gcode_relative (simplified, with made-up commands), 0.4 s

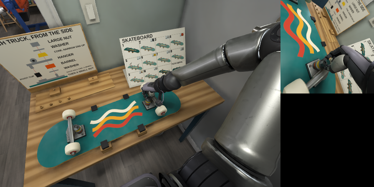R 441 -222 124, 0 0 -100, 89 46 0, 0, tips -2 30 102, 15 46 105, 5 38 53, -8 36 47. Base. Head -25 52. Camera 119 -32 635, 56 -26 -79, -42 -91 0

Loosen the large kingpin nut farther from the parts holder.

G91 G1 X0.2 Y0.8 Z1.1 A0.3 B-0.1 C36.1 S0.0
M100 (thumb) -1.4 -0.6 -0.3
